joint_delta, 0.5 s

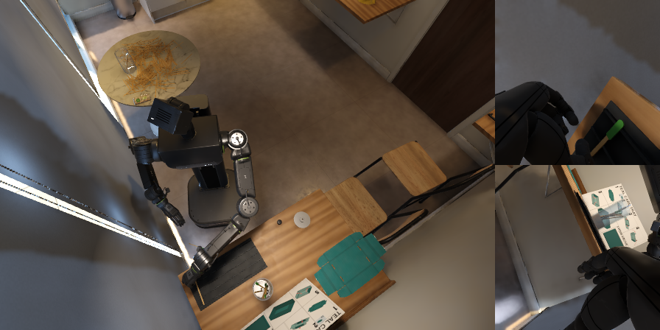R joints -45 24 0 135 -134 34 124, 301 -172 797, 45 4 -89, 56 77 32, 81, tips 13 -10 103, 18 89 104, 3 90 105, -11 90 102, -24 88 86. L joints 70 7 -82 61 67 -45 -21, 626 -78 876, 28 9 -96, -33 94 -1, 10, tips 14 -24 90, 15 -56 92, 5 -37 62, -8 -33 55, -18 -33 50. Torso joints 724. Base. Camera 676 181 2205, -42 5 -91, 13 99 0

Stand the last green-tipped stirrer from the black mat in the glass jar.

L489492492486490515488501t500500500i500500500m500500500r500500500l500500500 B500500500
